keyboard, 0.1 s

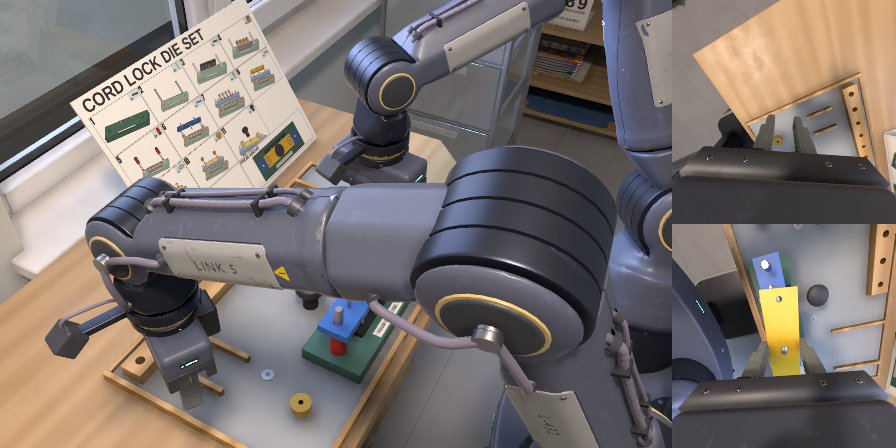R 54 573 630, 2 100 0, -80 1 60, 43. L -159 579 388, 0 100 0, -51 -1 86, 25. Base. Camera 740, 0 67 74, 100 0 0

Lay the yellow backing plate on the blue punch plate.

R> a1 f5 s4 q2 x10
